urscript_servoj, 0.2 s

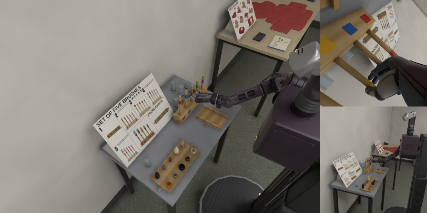R joints 8 54 -48 100 -85 -35 46, 509 -257 143, 91 -42 -2, 42 91 3, 12, tips 12 27 104, 19 52 105, 5 52 105, -8 36 47, -18 35 43. Torso joints 727. Base. Camera 158 522 1058, 38 -50 -77, -84 -54 -7
servoj([0.1342, 0.9349, -0.8406, 1.7385, -1.4886, -0.6100, 0.8044])
rq_move(216)
set_thumb([0.012, 0.027, 0.104])
set_index([0.019, 0.052, 0.105])
set_middle([0.005, 0.052, 0.105])
set_ring([-0.008, 0.036, 0.047])
set_little([-0.018, 0.035, 0.043])
set_torso([0.727])
set_base([0.000, 0.000, 0.0000])

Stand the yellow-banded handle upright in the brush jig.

servoj([0.0884, 0.9476, -0.8368, 1.8179, -1.4163, -0.6278, 0.7182])
rq_move(178)
set_thumb([0.012, 0.020, 0.104])
set_index([0.019, 0.058, 0.105])
set_middle([0.005, 0.058, 0.105])
set_ring([-0.008, 0.034, 0.050])
set_little([-0.018, 0.034, 0.046])
set_base([0.000, 0.000, 0.0001])
